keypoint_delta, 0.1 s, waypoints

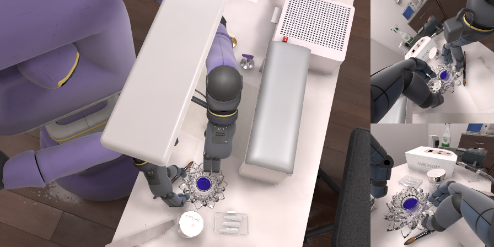R -5 880 173, 56 82 11, 1 12 -99, 38, tips 17 14 105, 26 67 106, 7 67 106. L 66 799 235, 6 100 3, 7 -3 100, 39, tips 17 -12 106, 26 -66 106, 7 -66 106. Camera 916, 0 93 36, 100 0 0

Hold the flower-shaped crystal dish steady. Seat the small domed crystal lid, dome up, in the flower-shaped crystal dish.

R501501500500501485500497515t500503500i500498500m500499500 L504511464497503472480498504t500494499i500504499m500501500
